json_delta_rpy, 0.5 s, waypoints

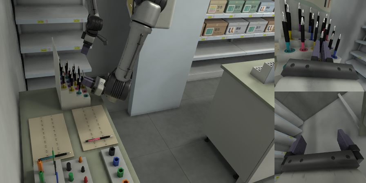R 303 -220 143, 31 -4 -95, 13 99 0, 94. L 296 72 101, 93 -16 34, -17 -99 0, 8. Base. Camera 249 1186 871, -17 -79 -59, -98 12 12

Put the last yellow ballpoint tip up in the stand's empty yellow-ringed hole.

{"right": {"position": {"x": 0.6, "y": 0.1, "z": 0.6}}, "left": {"position": {"x": 0.0, "y": 0.2, "z": 0.2}, "rotation": {"roll": -0.1, "pitch": 0.7, "yaw": 0.1}, "grip": 0.25}, "base": {"forward": 0.1, "left": -0.4, "turn_left": 0.0}}
